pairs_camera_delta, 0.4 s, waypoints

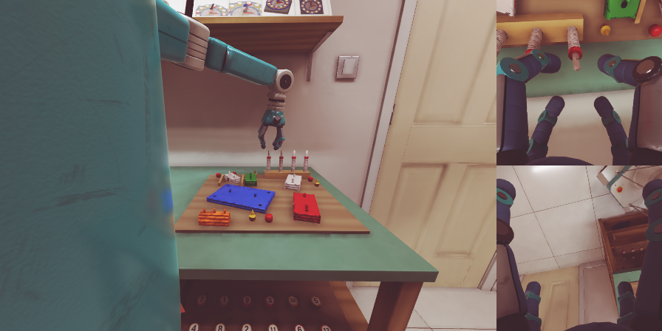R 367 -114 -375, 0 96 27, -51 -24 83, 126, tips 0 -73 123, 72 0 123, 0 72 123, -72 0 123. L 80 -80 628, -9 89 44, -73 24 -64, 48, tips 0 31 123, 31 0 123, 0 -30 123, -31 0 123. Base. Head 59 16. Camera 1035, 0 -96 -27

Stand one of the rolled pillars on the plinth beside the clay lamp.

R: position x=-1 y=+0 z=+0 | L: position x=+1 y=+4 z=+2 rotation rx=+0.1 ry=+0.1 rz=-0.1 grip=-6 thumb thumb_x=+0 thumb_y=-5 thumb_z=+0 index index_x=-5 index_y=+0 index_z=+0 middle middle_x=+0 middle_y=+5 middle_z=+0 ring ring_x=+4 ring_y=+0 ring_z=+0 | base forward=+0 left=+0 turn_left=+0.0
